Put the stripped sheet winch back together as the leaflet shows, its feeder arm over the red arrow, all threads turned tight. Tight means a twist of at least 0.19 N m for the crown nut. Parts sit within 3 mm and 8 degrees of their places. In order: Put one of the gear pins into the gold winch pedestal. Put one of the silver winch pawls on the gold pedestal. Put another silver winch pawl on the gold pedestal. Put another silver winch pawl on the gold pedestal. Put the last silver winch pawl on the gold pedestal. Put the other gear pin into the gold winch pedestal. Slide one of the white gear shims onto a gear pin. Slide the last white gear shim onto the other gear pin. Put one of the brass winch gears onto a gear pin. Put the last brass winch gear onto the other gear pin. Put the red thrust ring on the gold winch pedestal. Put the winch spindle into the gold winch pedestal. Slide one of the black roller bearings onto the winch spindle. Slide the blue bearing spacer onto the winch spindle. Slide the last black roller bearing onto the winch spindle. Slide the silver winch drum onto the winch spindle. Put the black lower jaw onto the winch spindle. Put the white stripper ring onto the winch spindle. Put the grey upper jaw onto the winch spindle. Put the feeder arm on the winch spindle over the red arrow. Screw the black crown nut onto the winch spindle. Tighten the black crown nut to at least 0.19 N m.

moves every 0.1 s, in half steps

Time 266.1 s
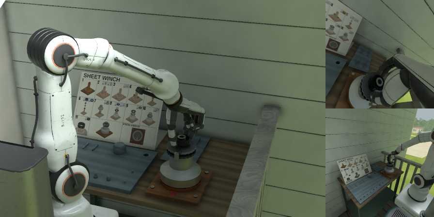C525 R519687592501600500561500579067t522522676i534610678m509610678r486557594l470556584e436576499

R500500500501464502500
R502498499503462501500
R502498499503460501500
R499498498501452502500
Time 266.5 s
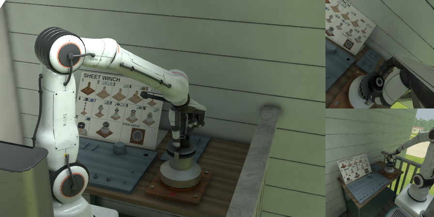C525 R520687592501600500533499594067t522522676i534610678m509610678r486557594l470556584e440577502

R500498500501442502500
R500500500501436502500
R502500499499428503500
R501500497499416503500
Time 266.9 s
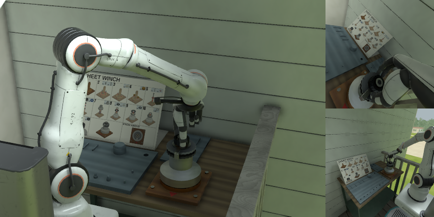C525 R519686592501600501493499600067t522522676i534610678m509610678r486557594l470556584e450579508

R501502497499404503500t500503500i500497500m500496500
R499502498497398504500t500505500i500495500m500495500
R500500500495400504500m500495500
R500500500495414504500t500504500i500495500m500495500
